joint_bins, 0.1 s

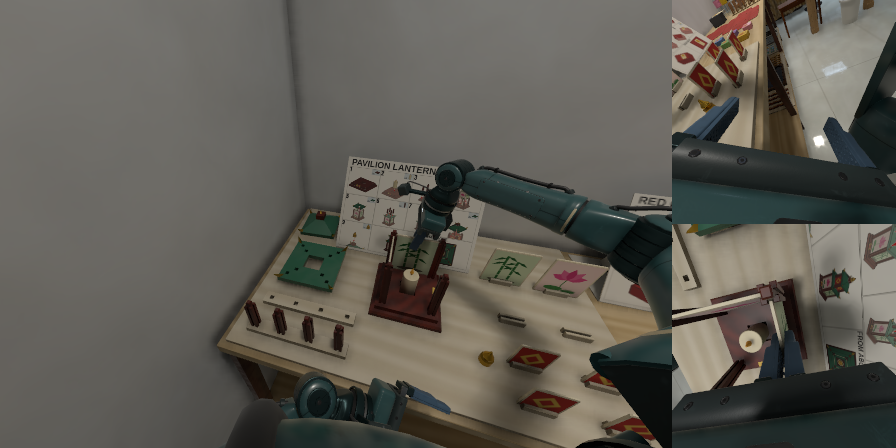R joints 70 59 -74 84 87 -78 -36, 521 -347 151, 10 18 -98, 85 -52 -1, 4. L joints 13 7 -66 97 73 -58 77, 163 -195 58, -44 -81 -39, -60 58 -55, 110. Torso joints 431. Base. Camera 113 -22 591, 76 -20 -62, -26 -97 0

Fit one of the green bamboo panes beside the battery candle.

128 128 128 128 128 128 128 40 128 128 128 128 128 128 128 255 128 128 128 128
